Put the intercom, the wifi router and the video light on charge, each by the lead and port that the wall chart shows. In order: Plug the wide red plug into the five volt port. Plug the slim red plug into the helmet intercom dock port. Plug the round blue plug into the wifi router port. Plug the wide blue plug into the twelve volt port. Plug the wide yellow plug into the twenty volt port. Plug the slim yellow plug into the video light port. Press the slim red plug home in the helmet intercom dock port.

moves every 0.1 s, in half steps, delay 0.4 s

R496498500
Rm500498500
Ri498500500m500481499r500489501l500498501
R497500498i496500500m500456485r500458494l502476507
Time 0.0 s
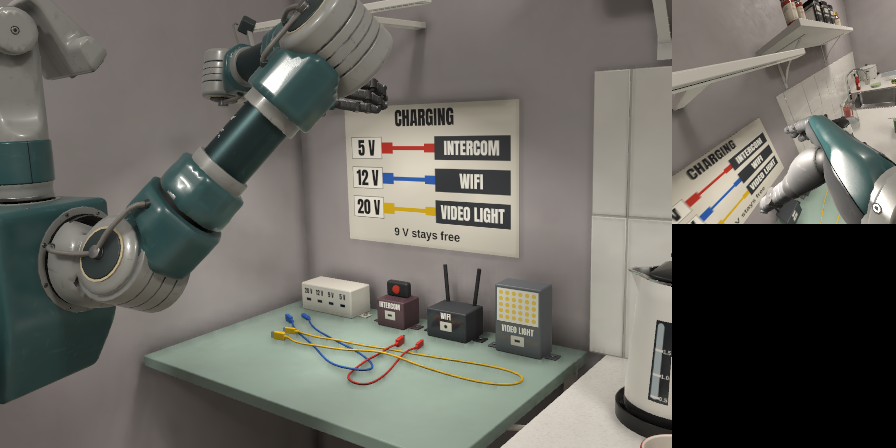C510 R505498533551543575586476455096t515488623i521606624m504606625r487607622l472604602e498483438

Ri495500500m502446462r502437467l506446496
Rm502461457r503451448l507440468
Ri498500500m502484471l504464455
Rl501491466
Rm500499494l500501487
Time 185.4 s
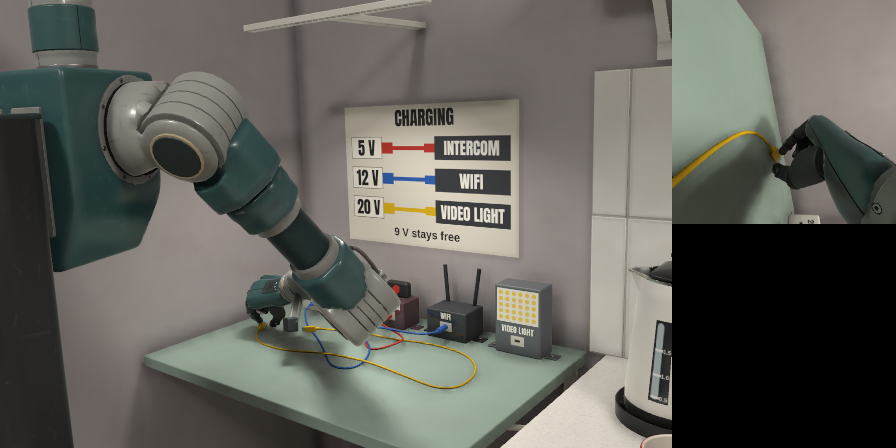C510 R458610588495574567405476519005t515533625i515563626m506544574r490540566l478539560e501568475

hold
hold
Rt501499500
hold
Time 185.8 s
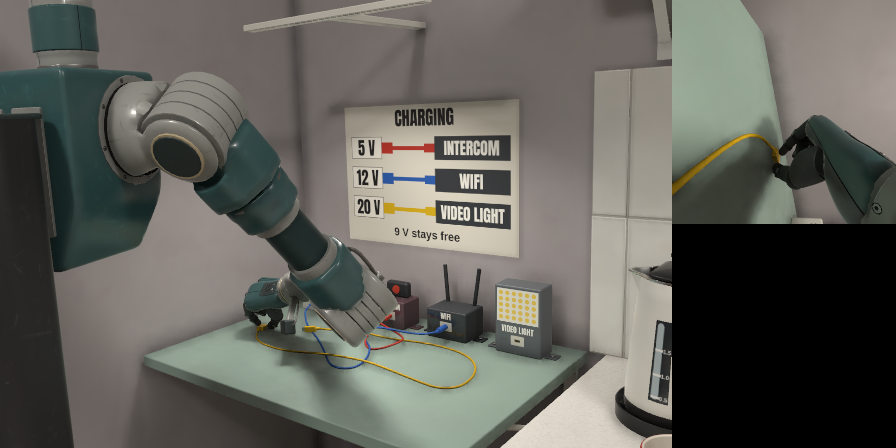C510 R457611588495574567405477519005t515533625i515562626m506544574r490540566l478539560e500569476

hold
hold
hold
R496500500499500497500
R491500499499500495500i500499499
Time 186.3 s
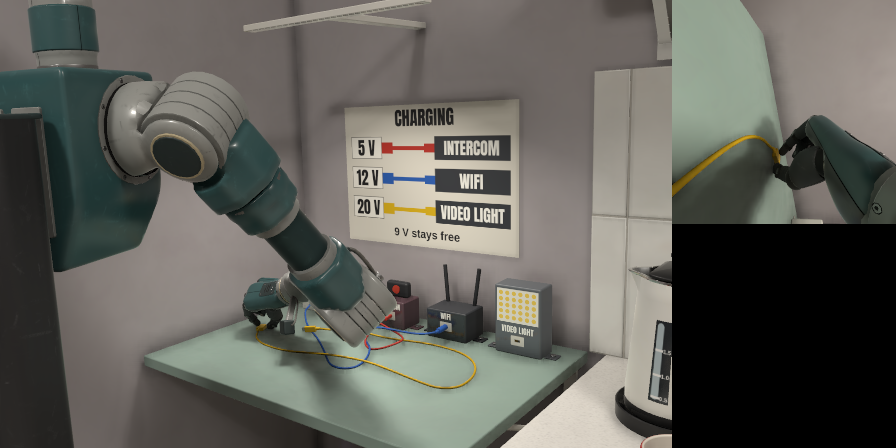C510 R457611588495574567405477519005t514533624i515562626m506544574r490540566l478539560e500569476

R488500500497500489500
R488500500496500486500
R488502500496500484500t502500500
R491502499497500485500i500501501
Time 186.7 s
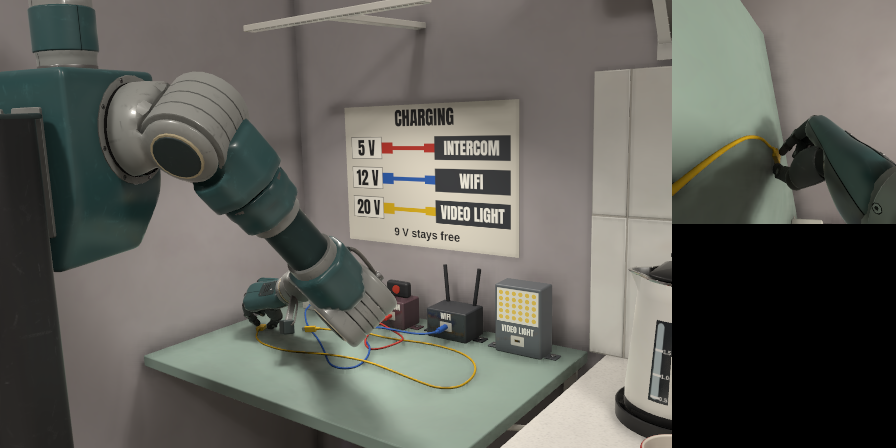C510 R457611588496574567404478519005t514532624i515562626m506544574r490540566l478539560e500569476

R494502499497500489500
R497502498499500495500
hold
hold
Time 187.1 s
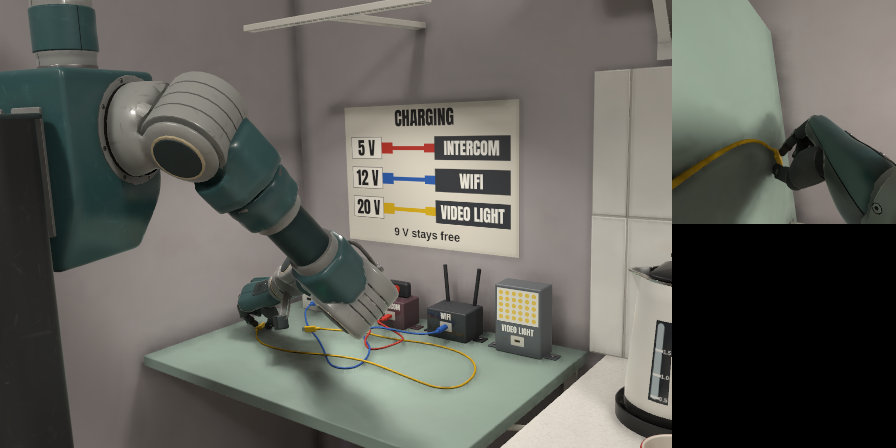C510 R455611589503576565403487519005t515532624i516561625m506544574r490540566l478539560e501567478

Rt501498500i500501500
R498500499t500492500i499507500
Rt500491500i499508499
Rt500491500
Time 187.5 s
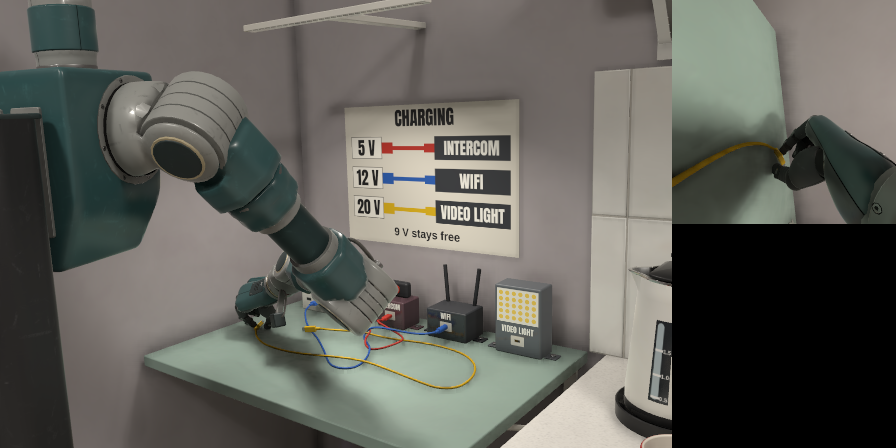C510 R455612589506576565402491519006t516532624i515562626m506544574r490540566l478539560e501566479

Rt501494500i500502500
Rt501496500
Ri500499500
Ri500499500
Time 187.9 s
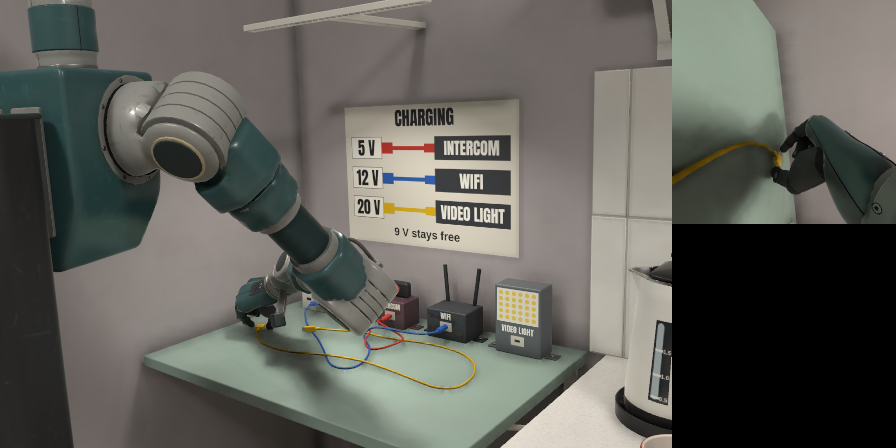C510 R455612589506576564402491519015t515526624i515569625m506544574r490540566l478539560e501566479

R498498499501500498500t502499501
R496498500504496493500t502500501
R494496499505490487500
R492496498504492489500t501501500
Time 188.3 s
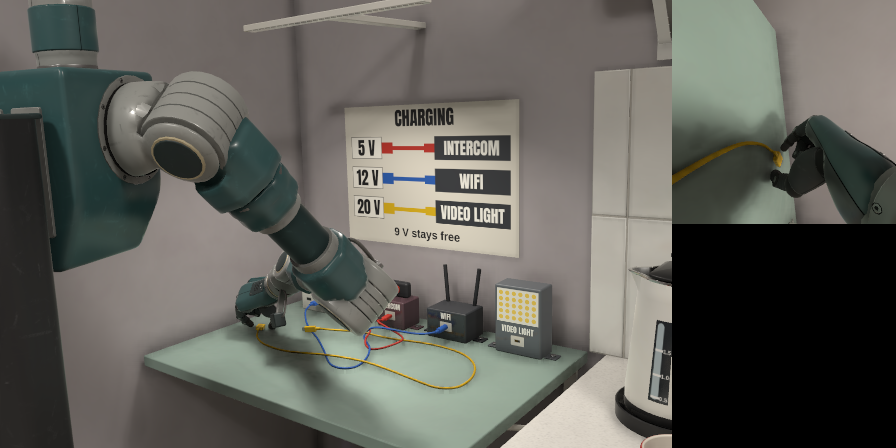C510 R455612589506576564402491519019t514523624i515570625m506544574r490540566l478539560e501566479

Rt500502500
R496498500t499503500
Rt499502500
hold
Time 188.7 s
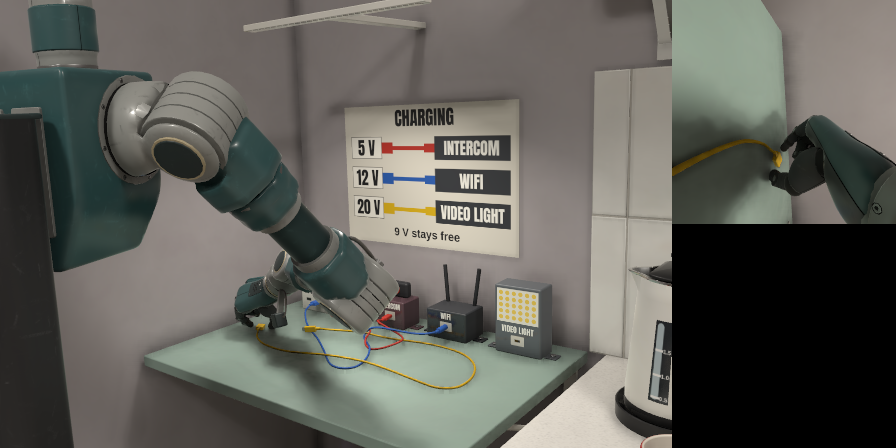C510 R455611589507574566401496515019t516522625i515569625m506544574r490540566l478539560e502566479

hold
R499502495496498500500
R501504491493496500500
R501504491
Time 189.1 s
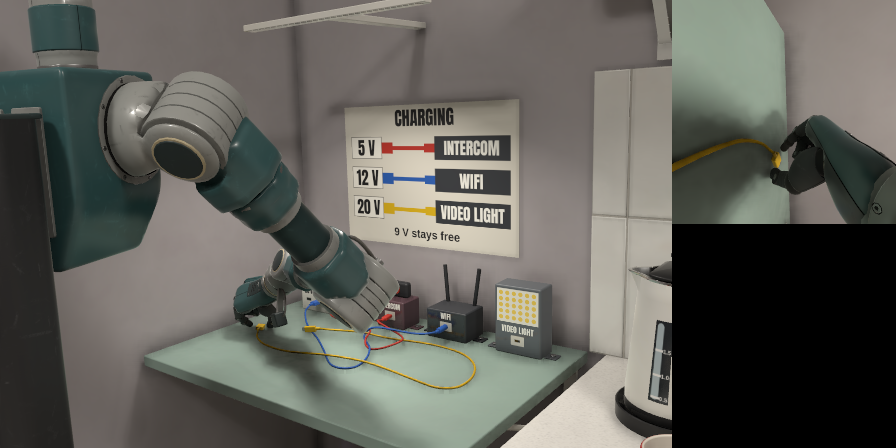C510 R454611589508574567401497515017t515525625i515569626m506544574r490540566l478539560e502565480

R499502495497500501500
hold
hold
hold
Rt500505500i500495500
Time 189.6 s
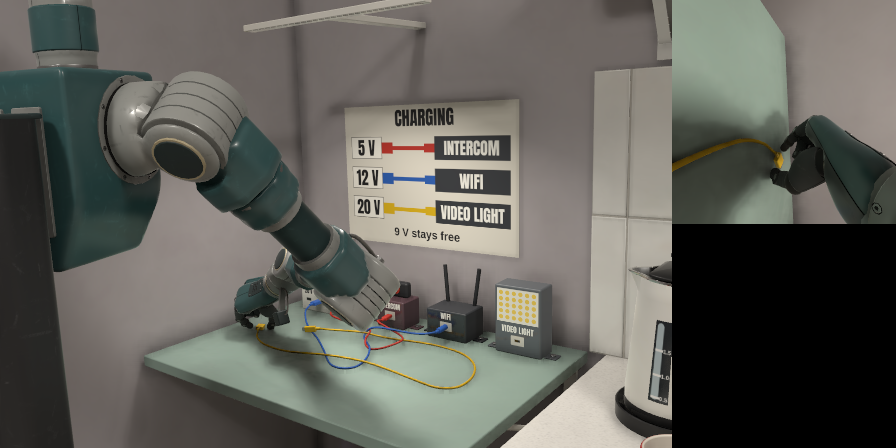C510 R455612588507576565401497513017t515525625i515569626m506544574r490540566l478539560e502565480

hold
Rt500505500i500495500
Rt500505500i500495500
Rt500505500i500495500
R498498499t501505500i501495500
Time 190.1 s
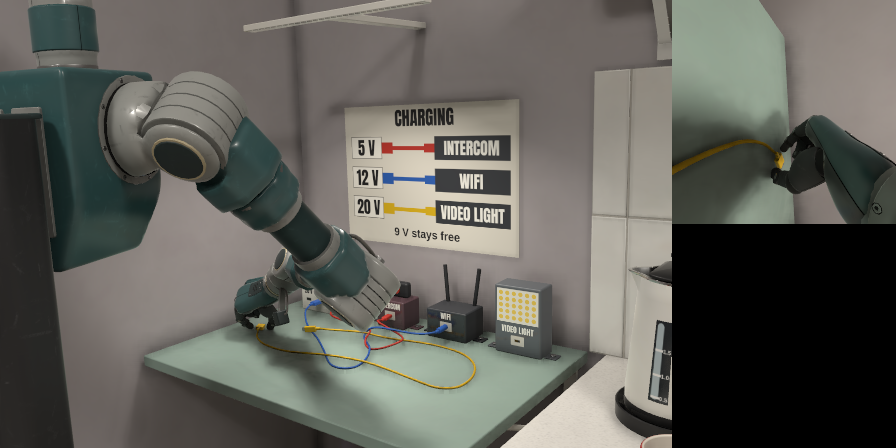C510 R455612587507576564401497514013t514527625i515567626m506544574r490540566l478539560e502565480

Rt501501500i501498500
R498500499t501505498i501494498r500500499l501500499
R498502499t501508497i501491497m500500497r500500497l501500497
R497504498i501492497
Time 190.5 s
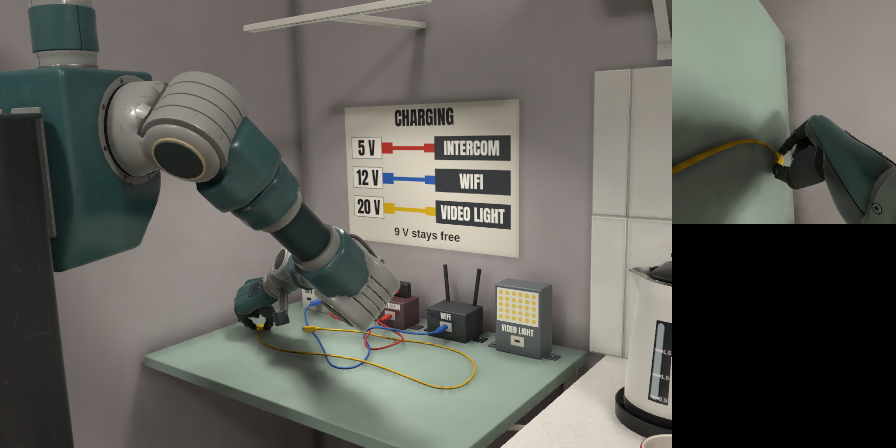C510 R455612588507576564401497514005t514533625i515562626m506544574r490540566l478539560e502565480

R497504498t501508498m500500497r500500497l500500497
Rm500500497r500500497
Rt502508498i501493498m500500497r500500497l500500498
R498504499m500500497r500500497l501501498
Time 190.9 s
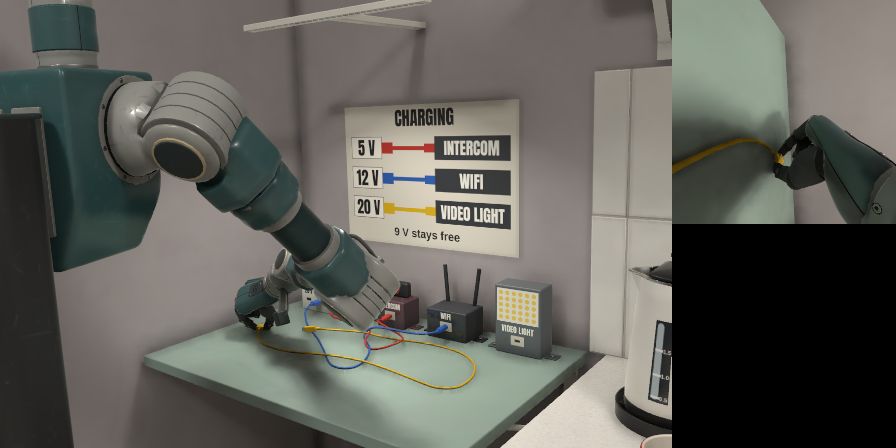C510 R455612588507576564401497514004t514533624i516560625m506544572r490540564l479539558e502565480

hold
Rt503508498m500500497r500501498l500501498
hold
hold
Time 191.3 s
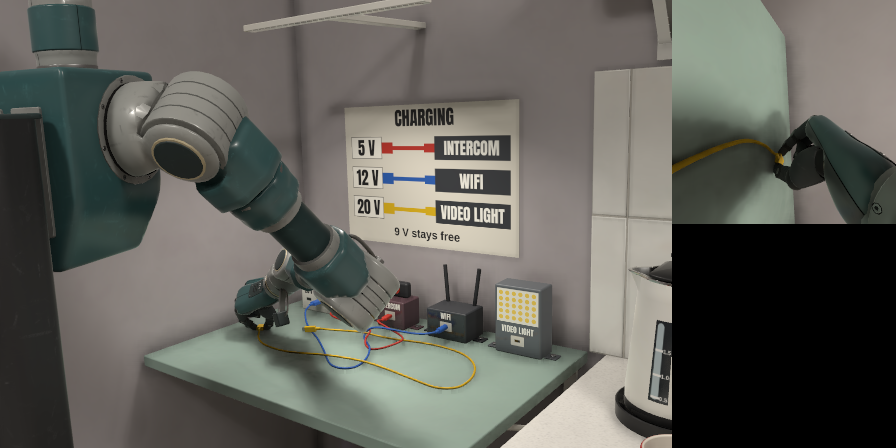C510 R455612587507576564401497514004t514533624i516560625m506544569r490540561l479539555e502565480

R498480499t503512497i501489497m500500499r499501499
R500460504499502497500t504515496i502486496m500501498l500501499
R514446527499518495500t503513496i502487496r500501499
R531452550498536492500t502512496r500501499
R541464568499548490500t501512496m500500499r500501499l500500499
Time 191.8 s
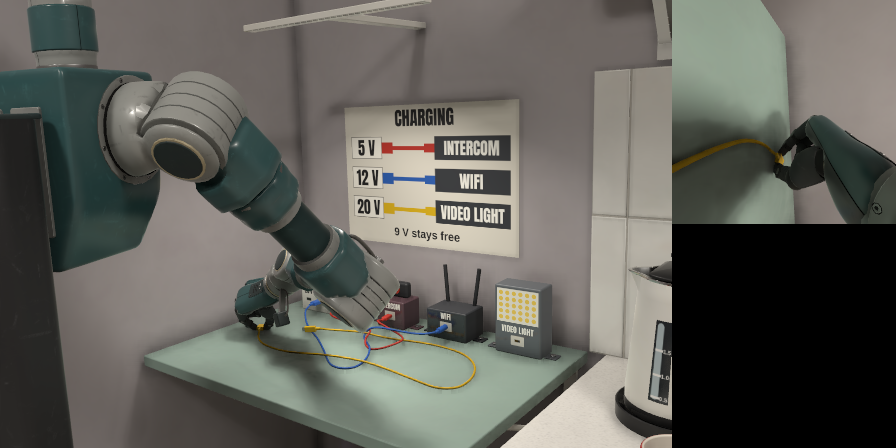C510 R455612587507576564401497514004t514533624i516560625m506544565r490541558l479541553e502565480

R544476572502552489500t501514496i502486495r500501499
R542486566503548490500i502485495
R537488556506542494500
R530492543506534494500t502515495
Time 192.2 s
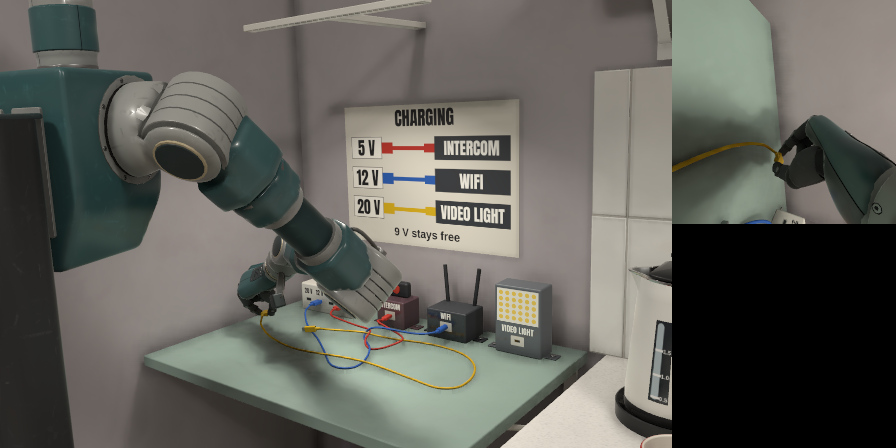C510 R459604592516577562403500525003t516534624i516560626m507545564r490542557l478542552e503562483

R521494531505526496500
R510494518504514498500
R501498505
hold
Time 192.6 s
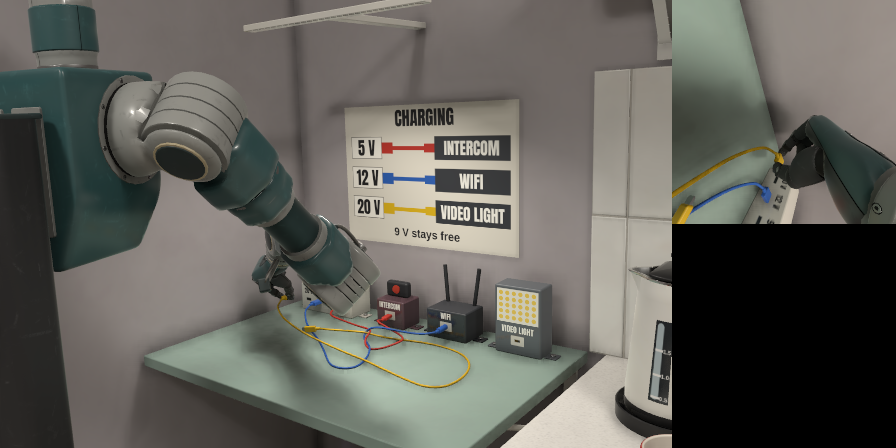C510 R468600606539574554417504555003t515534625i516560626m507545563r490543556l478542551e495562491

R497500498501500498500
hold
hold
hold
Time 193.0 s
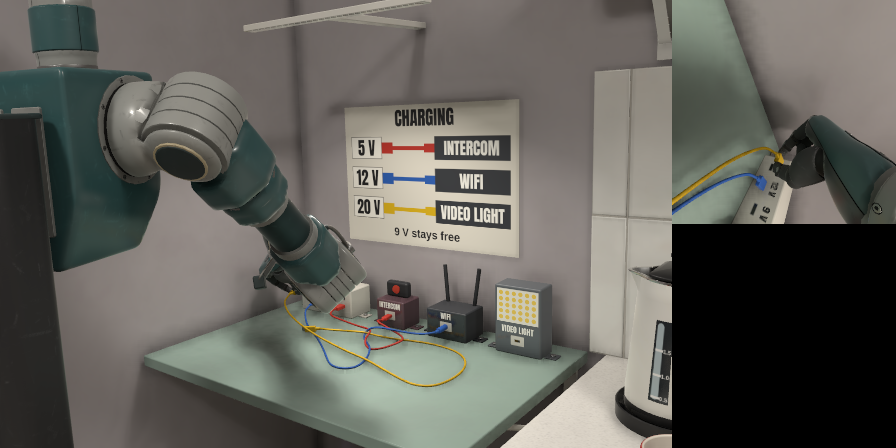C510 R472599610547572551424504565003t515534624i515560626m507545563r490543556l478542551e491562493

R501518505497498501500t502522491i504478490
R506534513t503529487i506470486
R509536517497498501500t504530486i506470485
R506524513497498501500
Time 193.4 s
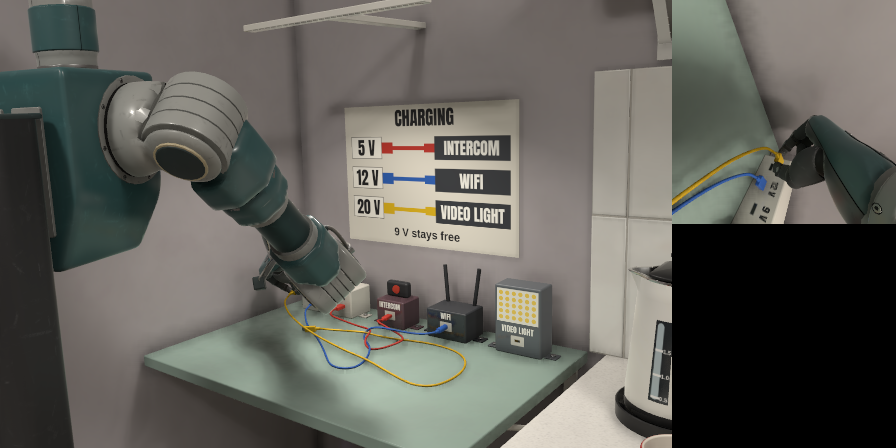C510 R472599610547572551424504565003t515534624i515560626m507545563r490543556l478542551e491562493

R503510506i506470485
hold
hold
hold
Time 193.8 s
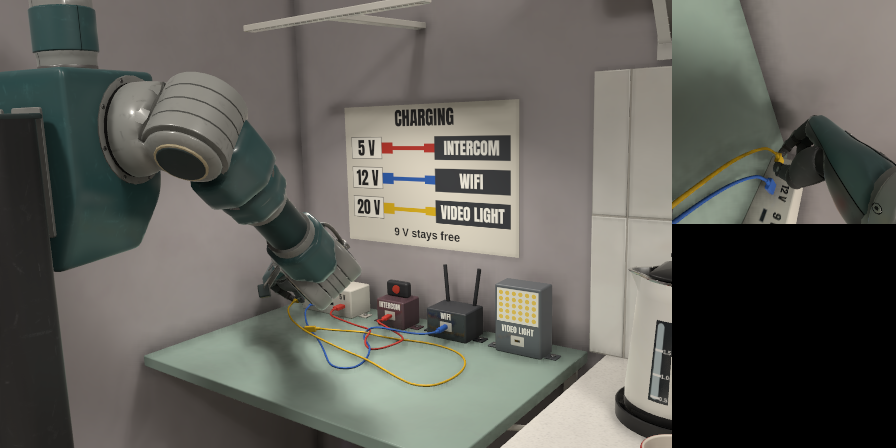C510 R474605613546573550423505564002t515535624i516559625m507545563r490543556l478542551e489561495

hold
R502498501503502502500
R502498504505502503500
R504500505
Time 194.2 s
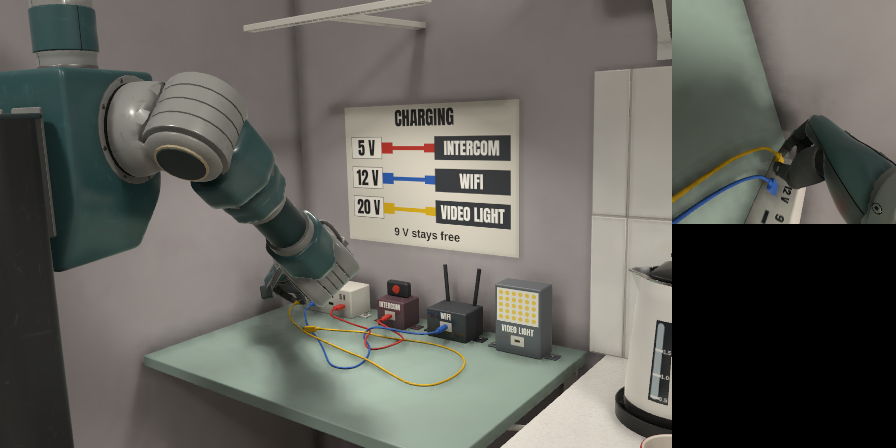C510 R474606614546574550423505563002t515535624i516559626m507545563r490543556l478542551e489560497

R501498503502500501500
R501498503
R501498503
R501498503
hold
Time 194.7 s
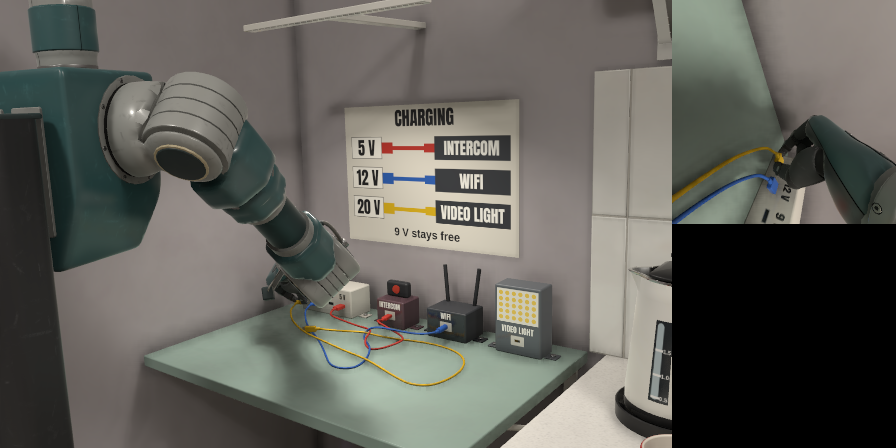C510 R475606614545573551423502564002t515535624i516559626m507545563r490543556l478542551e488560496

hold
hold
R501498503
R502498504
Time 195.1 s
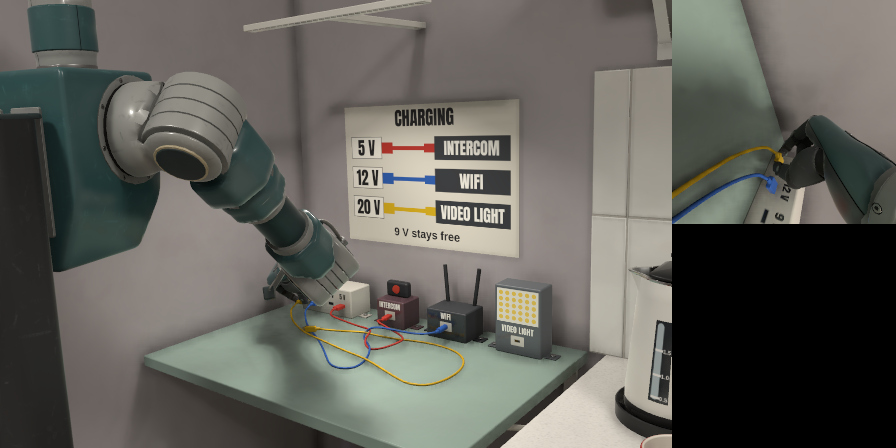C510 R475606615545573551423502564002t515535624i516559625m507545563r490543556l478542551e488560497

R502498504
R505498503
hold
hold
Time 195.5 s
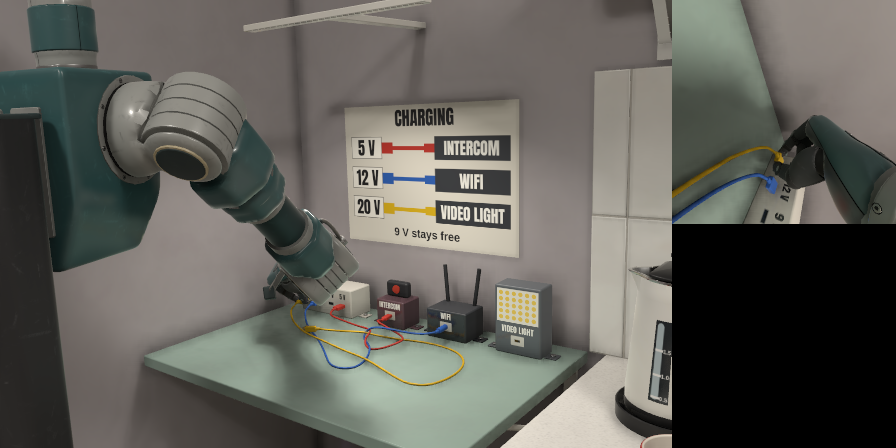C510 R475606615545573551423502564002t516535624i516559625m507545563r490543556l478542551e488559497

Rt501529487
hold
hold
R507500504
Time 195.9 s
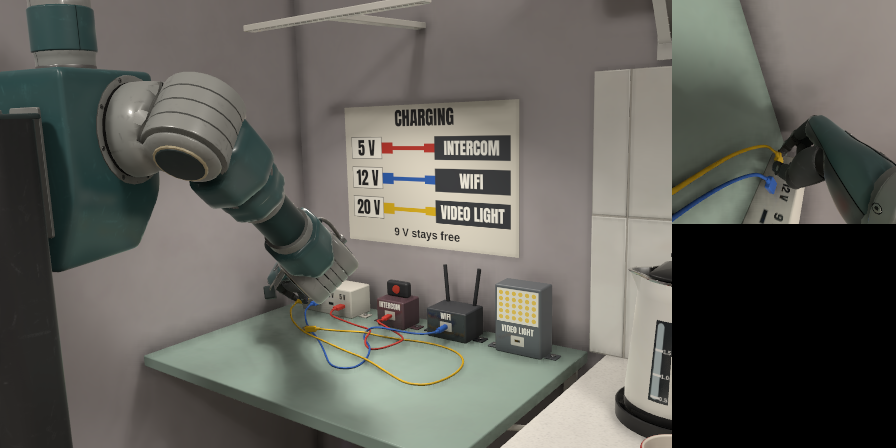C510 R475606616544573551423502564002t516535624i516559625m507545563r490543556l478542551e488559498

R508500507
R509498508
R509498508
hold
hold
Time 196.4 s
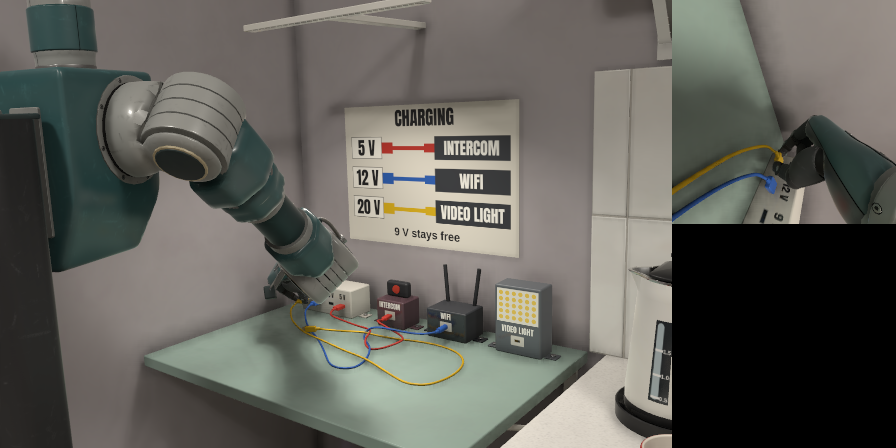C510 R476606616544573551423502564002t516535624i516559625m507545563r490543556l478542551e488559498

R510500503501498498500
R510500503501496498500
R511500504500494500500
R511500504
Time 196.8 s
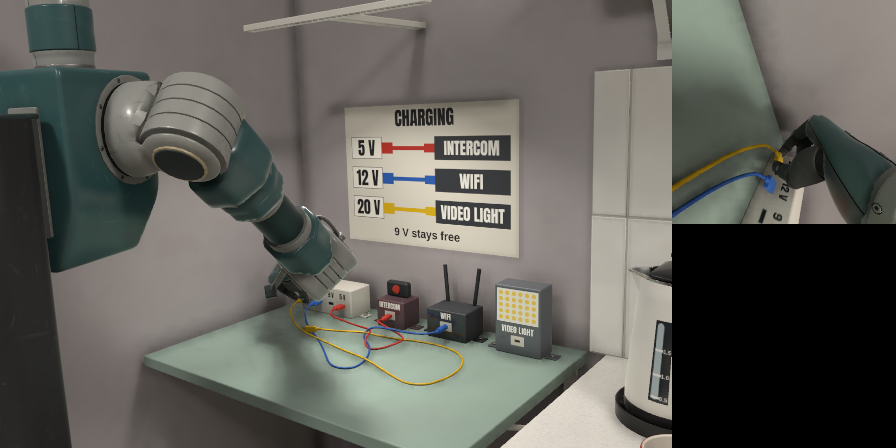C510 R476606616544574551423502564002t517535624i516559625m507545563r490543556l478542551e488558498

R513500505501498498500
R516500509
R519498511t499529487i506469484
R520498514501500498500
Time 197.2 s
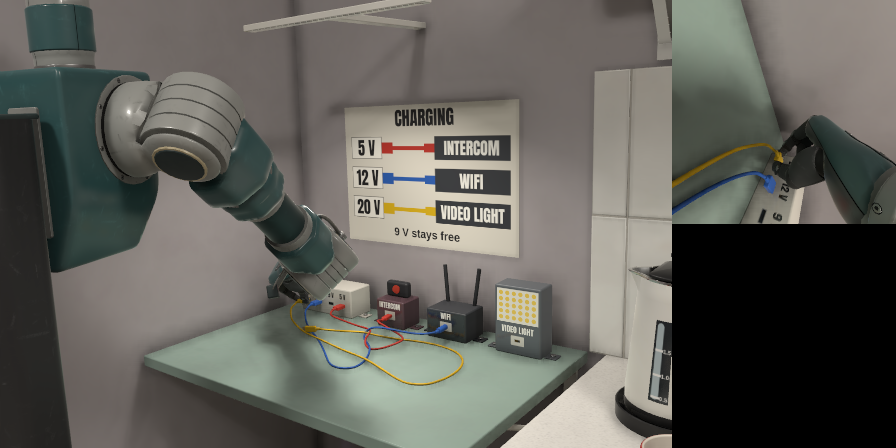C510 R476606616543574552421502562002t517535624i516559625m507545563r490543556l478542551e489558499

hold
Rt502530486i506470485
hold
hold
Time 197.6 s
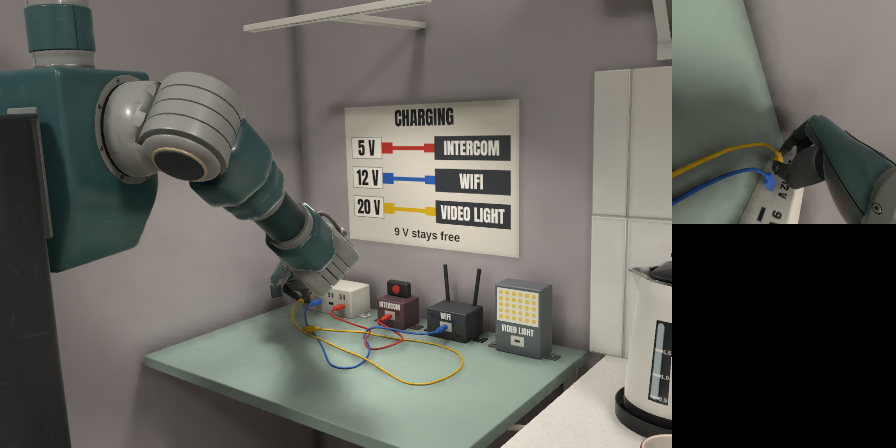C510 R477606617542574553421502561002t517535624i516559625m507545563r490543556l478542551e489557499

R508500502
R504500498
R499500495
R495500493
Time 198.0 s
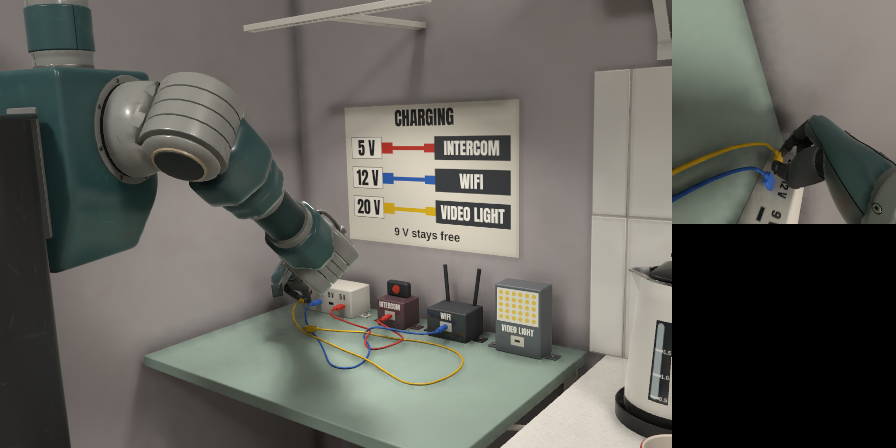C510 R477606617542574553420502561002t518535624i516559625m507545563r490543556l478542551e489556500

R495500493
hold
Rt501529487
hold
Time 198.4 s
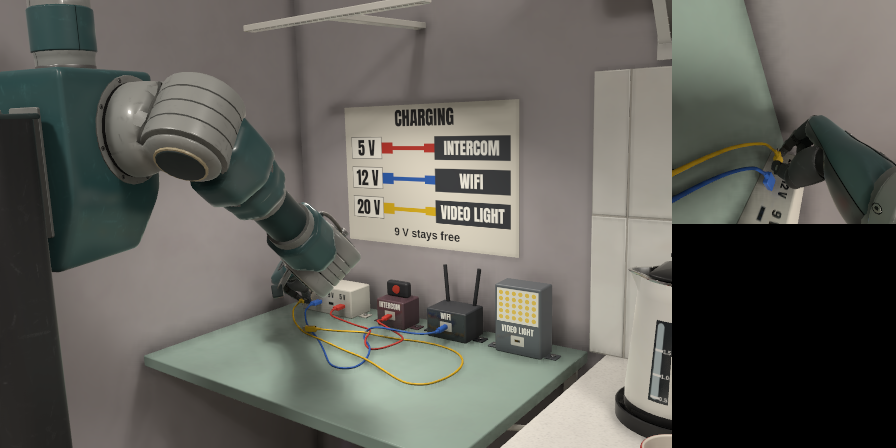C510 R477606617542574553421502561002t518535624i516560625m507545563r490543556l478542551e489557499

hold
Rt500515495i503483494
Rt501500500i500499500
Rt500499500i500501500
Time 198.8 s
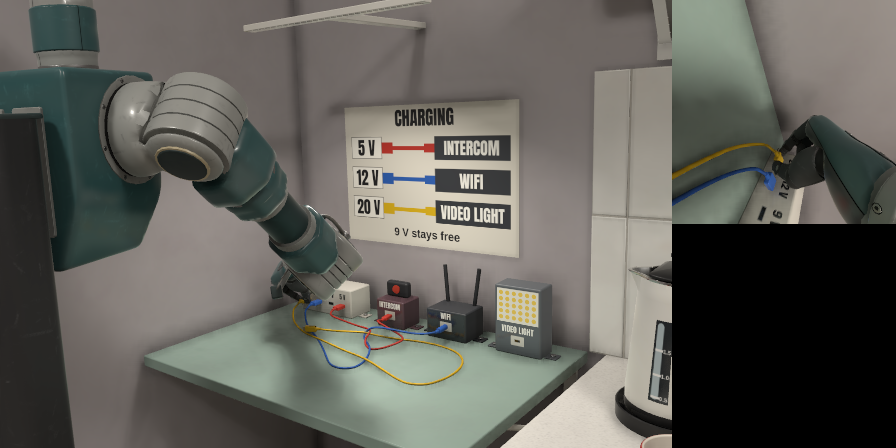C510 R477606617543573553421502561002t517536624i516560626m507545563r490543556l478542551e490558498

Rt500499500i500501500
Rt500498499i500501499
Rt500497499i500501499
Rt500493500i500505499m500498503r500499502l500499503
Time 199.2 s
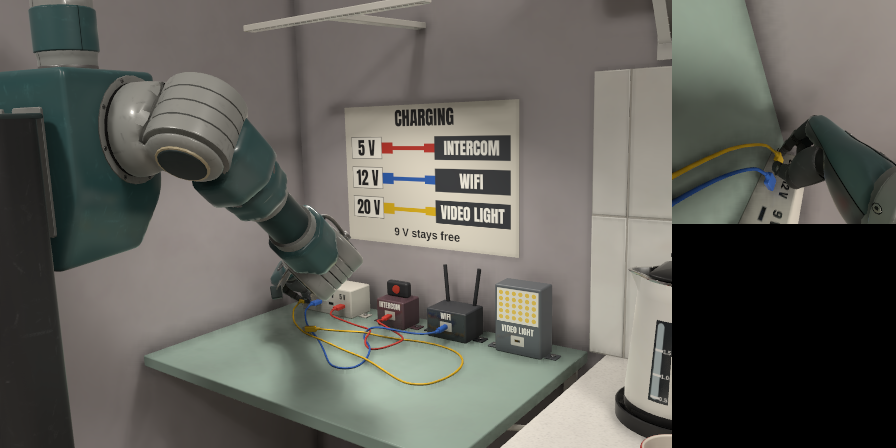C510 R477606616543573553421502561003t517535624i515561626m507545563r490543556l478542551e490558498

Rt499493501i500505500m500499504r500498506
Rt499493501i500503500m500499507r500499505l501498506
Rt499493501m500500506
Rt499493501i500499500m500500503r500500502l500500503
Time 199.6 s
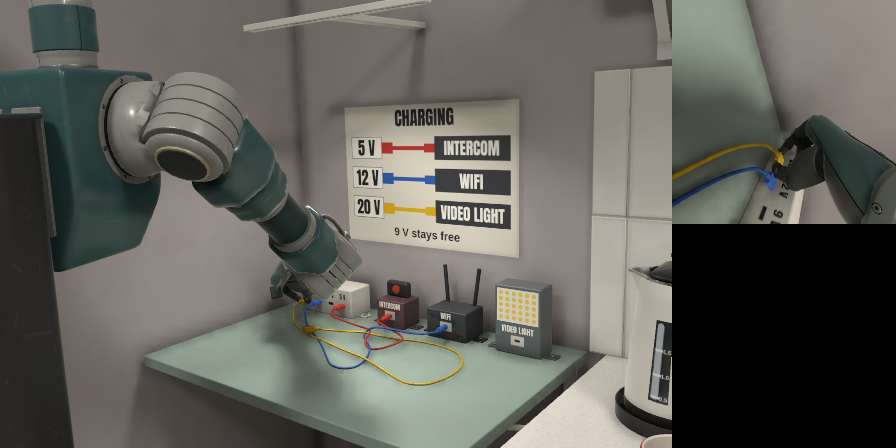C510 R477606616543573553421502561007t517533623i515564626m507545563r490543556l478542551e490558498

Rt499493501m500500502r500500502l500500502
Rm500500502r500500502
Rt499493502r500500502
R497490494m500500502l501500501
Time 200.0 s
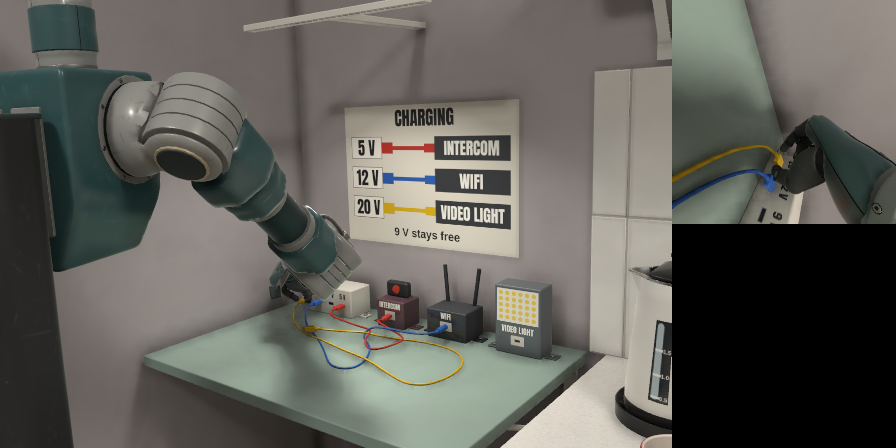C510 R476606616543573553421502561012t516529624i515568625m507543570r490541562l479539557e490558498

R494474487t499493502r500499501
R485460478t499493501m499500502r500499501
R476454470t500496500
R470458468t501503499
R472466472t501505499
